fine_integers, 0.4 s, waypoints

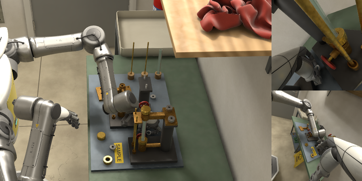R 313 -260 297, 0 0 -100, 79 61 0, 104, tips 9 -10 133, 25 112 135, 7 113 135, -11 113 131. L 694 -58 17, 4 17 -98, -97 22 0, 6, tips 17 -36 122, 18 -70 123, 7 -47 72, -11 -44 64. Base. Camera 385 -1308 1472, 14 72 -68, 99 -14 5
31280,-26038,29732,-13915,-28157,8,10370,875,-1001,13306,2488,11227,13491,651,11269,13534,-1136,11310,13134,69409,-5797,1708,-18681,23480,1626,619,1730,-3603,12192,1820,-6981,12331,697,-4703,7208,-1096,-4390,6386,0,0,0

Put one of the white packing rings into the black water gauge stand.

31299,-26035,29746,-14116,-28059,43,10370,877,-993,13308,2491,11222,13493,655,11266,13535,-1140,11305,13136,66952,-4079,5858,-18676,23482,1654,0,1722,-3967,12120,1880,-6642,12256,696,-4751,7089,-1094,-4433,6330,18,-26,2
